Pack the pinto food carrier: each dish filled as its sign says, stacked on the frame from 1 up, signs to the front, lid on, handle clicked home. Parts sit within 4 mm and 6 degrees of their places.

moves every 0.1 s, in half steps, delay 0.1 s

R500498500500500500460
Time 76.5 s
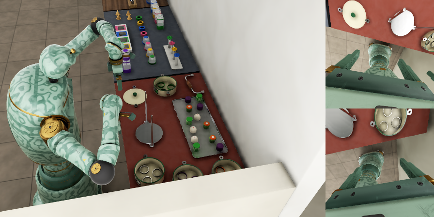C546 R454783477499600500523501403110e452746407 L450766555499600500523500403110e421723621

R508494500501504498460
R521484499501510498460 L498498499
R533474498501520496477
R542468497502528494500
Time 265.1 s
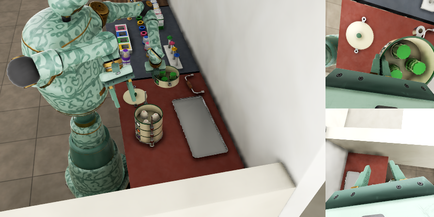C546 R474702450529582452415500448054e404647428 L496794599494597525598500521004e484712651

L504442439
L502444436
L498448435
L493452432
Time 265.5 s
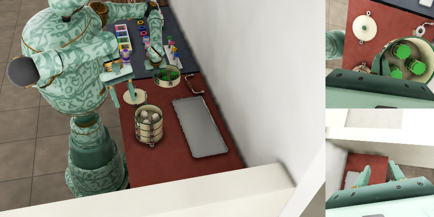C546 R474702450529582452415500448054e404648428 L496782586495597524598500521004e491710643

L489456431
L481464429
L478470426
L472476425
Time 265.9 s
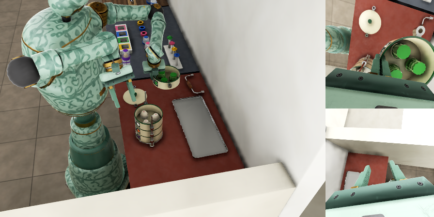C546 R474702450529582452415500448054e404648428 L494773571495597524598500521004e498708630

L468482425
L463490426
L461494428
L459496429
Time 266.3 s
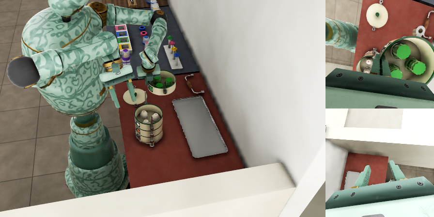C546 R474702450529582452415500448054e404648428 L487770556495597525598500521004e502708613

L459498427
L459498429
L460498432499500498500
L466498441e488514435
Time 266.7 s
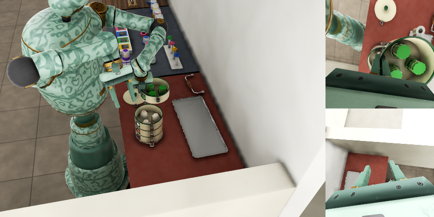C546 R474702450529582452415500448054e404648428 L478770540495597525598500521004e502711596

L471498451
L480498466
L489498480
L496498493
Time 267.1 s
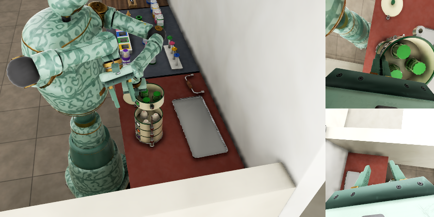C546 R474702450529582452415500448054e404647428 L471770529495597524598500521004e499713585

hold
hold
hold
hold
L498514501503498497500
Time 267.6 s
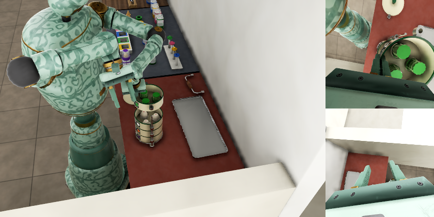C546 R474702450529583452415500448054e404647428 L471770528495597524598500521004e499713584

L497534503
L498544501502498499500
L500544500
L500534500
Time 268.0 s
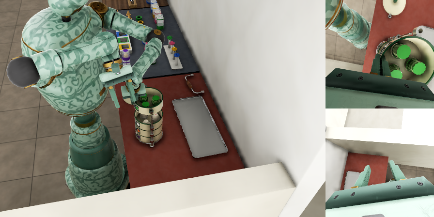C546 R474702450529583452415500448054e404647428 L470778529494597526597500522004e498717583

L500524500
L500516500
L499512502
L499506502
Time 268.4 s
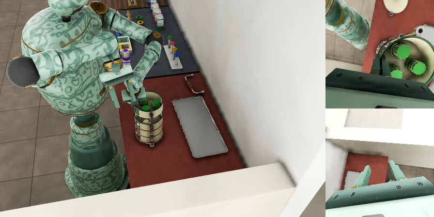C546 R474702450529583452415500448054e404647428 L470783529495597525597500522004e497720583

hold
hold
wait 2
L500508500
L500520500
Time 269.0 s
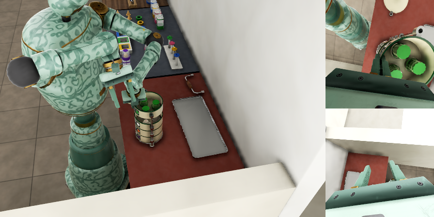C546 R474702450529583452415500448054e404647428 L470784529495597525597500522004e497721583

L500528500
L501528498
L500522500501498498500
L500512500
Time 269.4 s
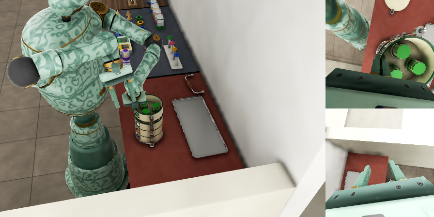C546 R474702450529583452415500448054e404647428 L470790529494597526597500522004e496724583

L500504500
hold
hold
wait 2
L499502502
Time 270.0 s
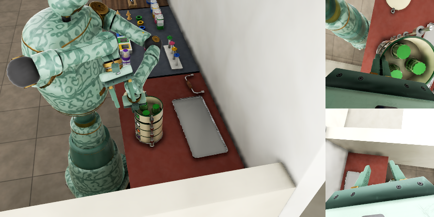C546 R474702450529583452415500448054e404647428 L470792528494597525597500523004e495725583

L498506501
L498508499501502498500
L500504500
L500500500
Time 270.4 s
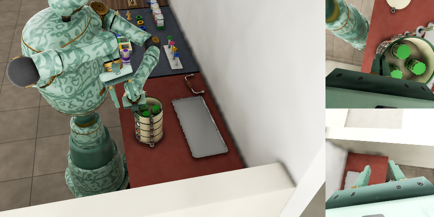C546 R474702450529583452415500448054e404647428 L470793528495597526597499522004e495726583

L500500500500500500521
hold
hold
hold
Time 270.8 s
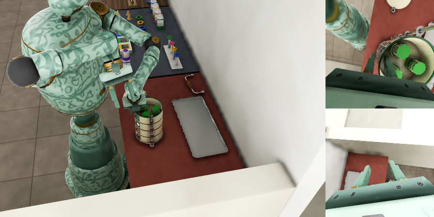C546 R474702450529582452415500448054e404647428 L470794528494597526597500522025e495726583

hold
hold
L498476501
L496452507500498500525
L495442536499494502500
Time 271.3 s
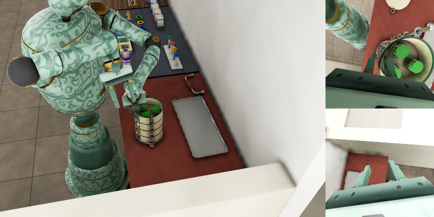C546 R474702450529583452415500448054e404647428 L470790529495597525597499522025e495725583

L494446571499488502500
L492456595500480500500
L491468605500474500500
L490482609502472501500
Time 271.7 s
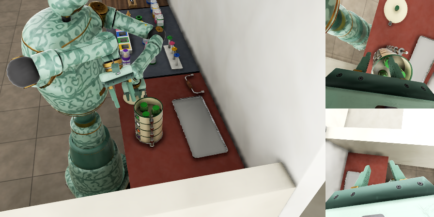C546 R474702450529583452415500448054e404647428 L469780544492597524594500533050e499720596

L488494609501470502500
L489512607501468502500e472514623
L489530605502468501500e457522623
L489550596500466500500e448520612
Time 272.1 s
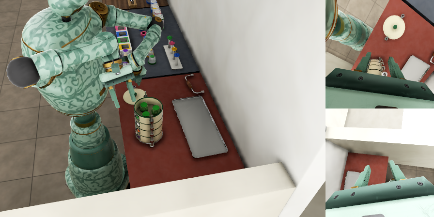C546 R474702450529583452415500448054e404648428 L468780567486597521585500553050e497720621

L490564586500466500500e443518601
L492576577500466500500
L493582568501466498500
L493586566501468498500
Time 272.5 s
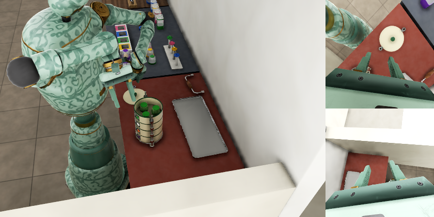C546 R474702450529583452415500448054e403648428 L466795584481597517568501573050e485725644

L494586564500470500500
L494586564500472500500
L494584564501472498500
L495578561501476498500
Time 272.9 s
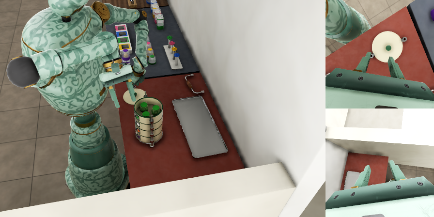C546 R474702450529583452415500448054e403648428 L465814598478597513550500586050e474727655

L497568553498482499500
L496548538498488499500
L498530522501494498500
L499514510501498498500
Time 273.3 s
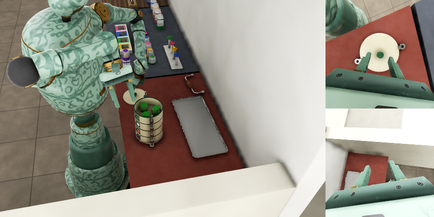C546 R474702450529583452415500448054e403648428 L464827608476597509539501592050e467729660

hold
hold
hold
hold
L501512498
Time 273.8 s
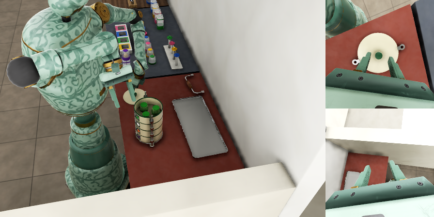C546 R474702450529582452415500448054e404648428 L464828609477597510539500592050e467729660

L501528496500498500500
L499538496
L501538498
L500530500
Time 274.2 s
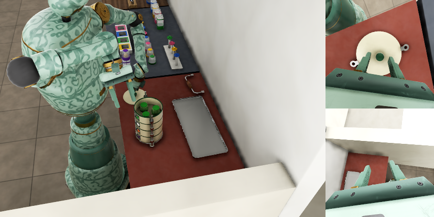C546 R474702450529582452415500448054e404648428 L464834608477597509538500593050e467732658

L500520500
hold
hold
L498500499500500500460
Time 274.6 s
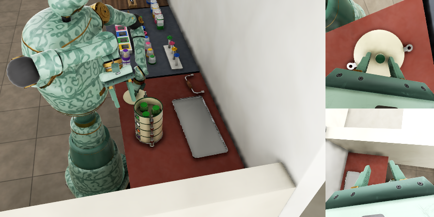C546 R474702450529582452415500448054e404648428 L464838608477597509538500593050e467735656

L498500499500500500460
L500500500500500500460
L500498500500500500475
hold
hold
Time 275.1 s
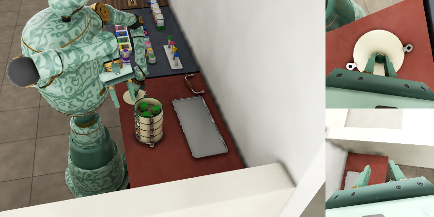C546 R474702450529582452415500448054e404648428 L464838608477597509538500593025e467735656

L500478500
L500454500
L500430494
L498416483
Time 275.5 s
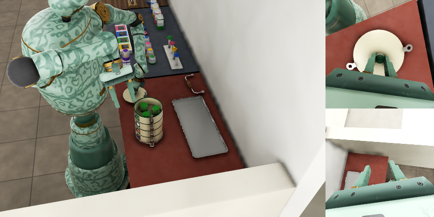C546 R474702450529582452415500448054e404648428 L464832608477597509538500593025e467733658

L498412467
L498414454500498500500
L496416443
L497420439e533492478
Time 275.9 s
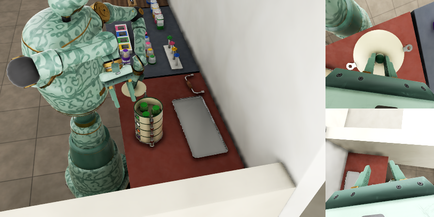C546 R474702450529582452415500448054e404648428 L464813601478597509537500593025e468726660

L498422437499498502500
L498420437
L496420437502498501500
L498422437500498500500
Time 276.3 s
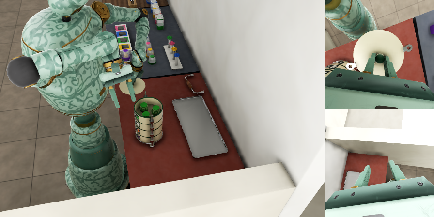C546 R474702450529582452415500448054e404647428 L463796587477597509536500593025e476725655

L498424437500496500500
L500426436
L508432430499498502500
L518440424499498502500
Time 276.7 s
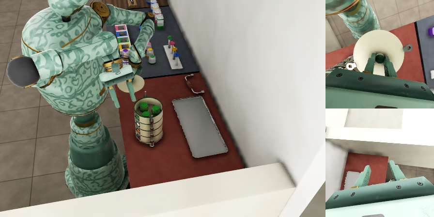C546 R474702450529582452415500448054e404647428 L463780574477597509534499594025e485725643

L529452419500498500500
L538466417
L546482417498498499500
L554494419498496499500
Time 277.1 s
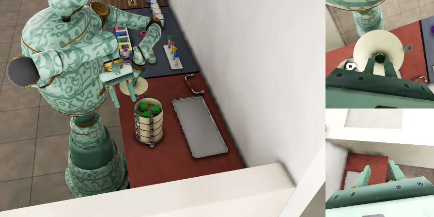C546 R474702450529582452415500448054e404647428 L470770556476597509533499594025e495724625

L560502421
L559508424499498498500
L555510432
L549510440
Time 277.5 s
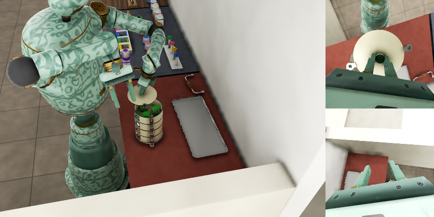C546 R474702450529582452415500448054e404647428 L482771539476597508532500595025e499722609

L536508458
L523504475
L511502490
hold
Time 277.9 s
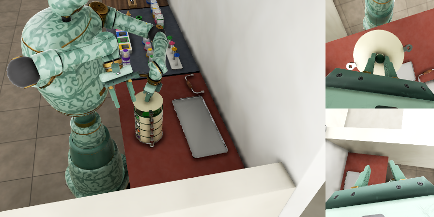C546 R474702450529582452415500448054e404647428 L488772531476597508531500595025e499720600

hold
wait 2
L500498500
L500500500
L499508502502498501500
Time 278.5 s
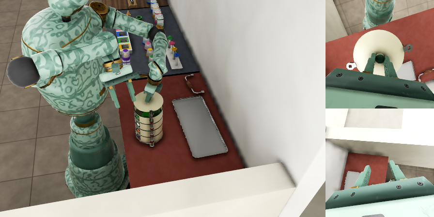C546 R474702450529583452415500448054e404647428 L488773531477597508531500595025e499721600

L499516502502496501500
L499518502
L498516501
L498514501
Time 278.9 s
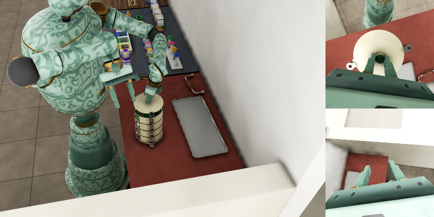C546 R474702450529583452415500448054e404647428 L488776531476597508530499595025e499722600

L500510500
L500506500
hold
hold
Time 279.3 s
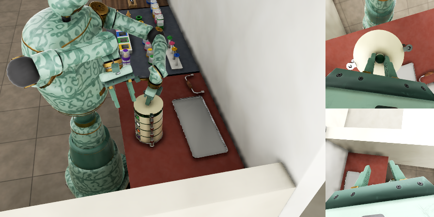C546 R474702450529583452415500448054e404647428 L488778531476597508530499595025e498723600

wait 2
L498510501499500502500
L498522501
L499524502498502499500
L500516500498502499500
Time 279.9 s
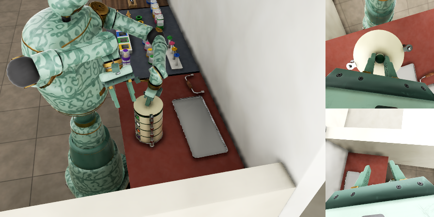C546 R474702450529583452415500448054e404647428 L488780531475597508530500595025e498725600

hold
L498500499500500500520
hold
hold
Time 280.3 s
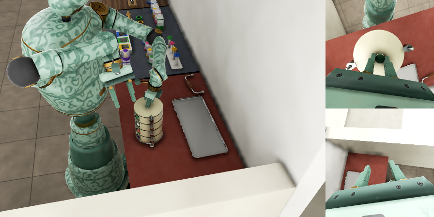C546 R474702450529583452415500448054e404647428 L488783531476597508531500595029e497726600

hold
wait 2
L499480502
L502464509500500500497
L516466535
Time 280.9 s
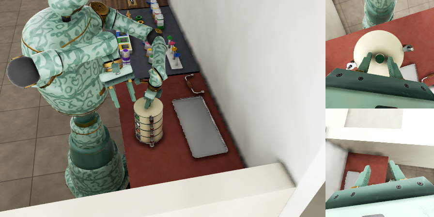C546 R474702450529583452415500448054e404647428 L488781531476597508531500595045e498725600

L530478566
L540490585e498488578
L540498591
L538504591
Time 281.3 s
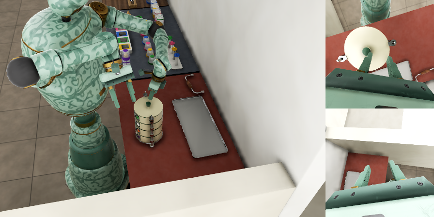C546 R474702450529583452415500448054e404648428 L494776543476597507531501595042e499721612

L539504587
L541504587
L541504587
L537504580
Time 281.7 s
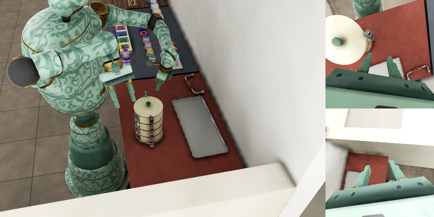C546 R474702450529583452415500448054e403648428 L503777562476597507531501595042e496718628

L532502568
L522500549502500501500
L513500530
L505500514
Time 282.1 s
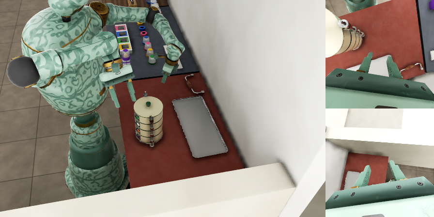C546 R474702450529582452415500448054e404648428 L510778577476597507531501595042e492715638

hold
hold
L500500500
R500506500 L500506500
R500518500e503520497 L500518500e502518501
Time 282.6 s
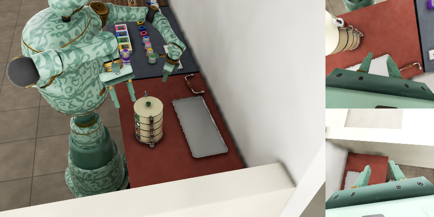C546 R474702450529582452415500448054e404648428 L511778578476597508531500595042e492714639

R500532500e503536495 L500530500e504530501
R500542500e503544495 L500542500e506538502
R502548501e505544495 L501548498e504542501
R500550500e505546495 L498550499e504544501
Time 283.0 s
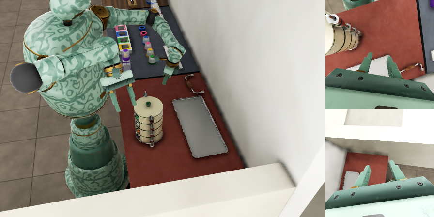C546 R474708450529583452415500448054e405654427 L511784578476597508531500595042e493720639

R500546500e505544495 L498546501e504544501
R500542500e505542495 L500542500e506540502
R500538500e503540497 L500540500e506538502
R500540500e503542497 L500540500e506540502
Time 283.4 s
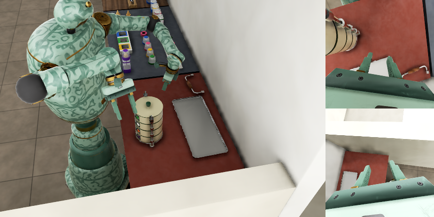C546 R475719450529583452415500448054e406664426 L511795578476597508531500595042e494729639

R498542499e503544497 L498540499e505542503
R498542499e503544495 L498540499e505544503
R500540500e505542495 L500540500e506542502
R500538500e505540495 L500540500e506540502
